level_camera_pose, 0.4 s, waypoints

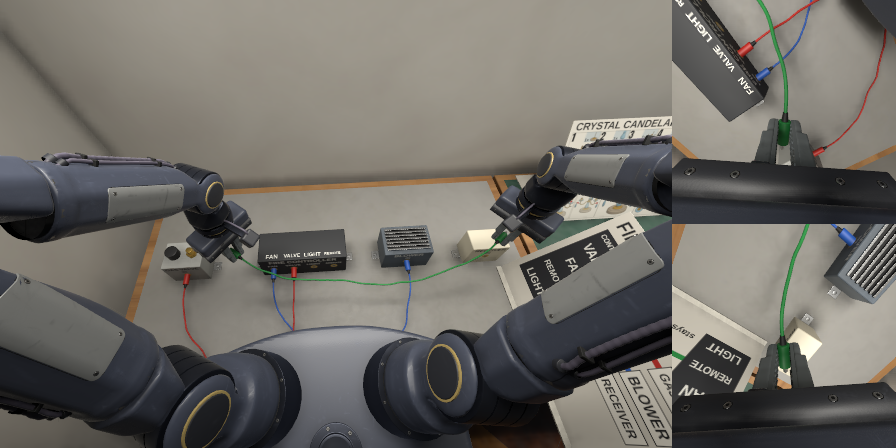R 375 577 324, 0 100 1, -68 -1 73, 13. L -222 578 284, -1 100 0, -58 -1 -82, 13. Base. Head -4 58. Camera 1573, 0 85 53, 100 0 0
R594644331500600501432499573013 L444644321499600500442499418013 B500500500 E500500

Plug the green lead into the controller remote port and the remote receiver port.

R603653329500600500407500537000 L467653320500600500413500451000 E501499
